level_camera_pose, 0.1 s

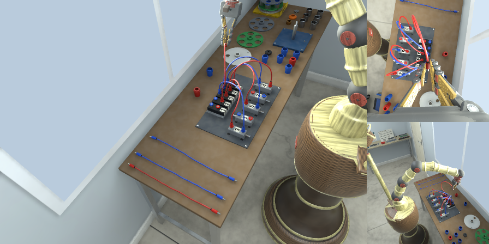R 118 811 1138, -16 95 -28, -93 -5 37, 12. Base. Camera 2012, -9 78 62, 99 11 0
R529703534484595472407495537012 B500500500

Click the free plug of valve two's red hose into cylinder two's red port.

R534703533481594472412496548000
